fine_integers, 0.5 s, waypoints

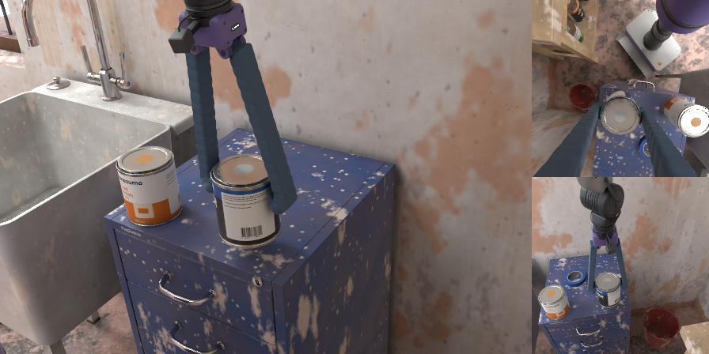R 171 -543 127, 10 -10 -99, 71 70 0, 111. Camera -664 -446 630, 86 -13 -50, -19 -98 -7
17096,-54271,12749,11625,27762,-773,11071

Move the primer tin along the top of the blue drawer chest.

34494,-57469,13023,11616,27764,-774,9013
